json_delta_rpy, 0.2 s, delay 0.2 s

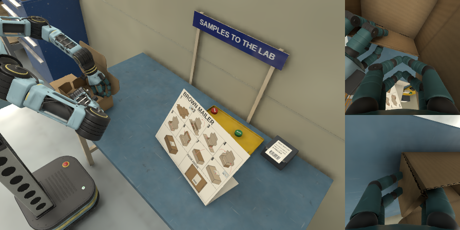R 359 -118 40, 34 29 -90, -18 95 23, 3, tips 18 -5 128, 19 14 130, -19 13 130, -19 -6 126. L 433 -121 123, 17 -35 -92, 90 44 0, 0, tips 19 6 131, 19 -7 131, -19 -6 131, -19 6 131. Base. Camera 18 -972 956, 51 45 -73, 71 -70 6

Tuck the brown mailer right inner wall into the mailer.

{"right": {"grip": 0.00, "thumb": {"thumb_x": 0.1, "thumb_y": -1.7, "thumb_z": 1.7}}}
